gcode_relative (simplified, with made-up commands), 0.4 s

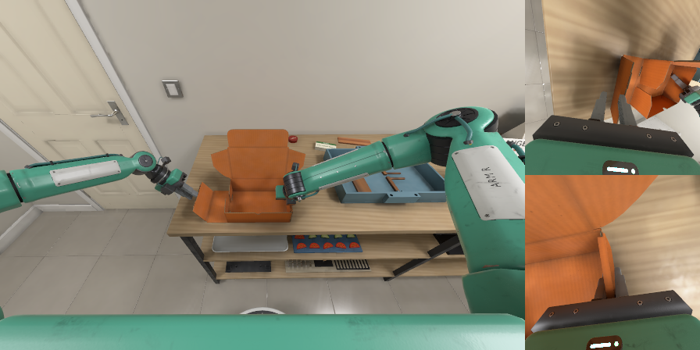R 589 -106 884, 44 0 -90, 0 -100 0, 9. L 566 284 931, 0 -57 -82, 1 -82 57, 22. Base. Head 0 46. Camera 133 1 1492, 70 0 -72, 0 -100 0

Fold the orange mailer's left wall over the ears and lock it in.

T1 G91 G1 X0.0 Y0.0 Z0.0 A0.0 B0.0 C0.0 S0.0
T2 G91 G1 X-0.1 Y4.3 Z-2.9 A2.5 B0.0 C0.0 S22.4
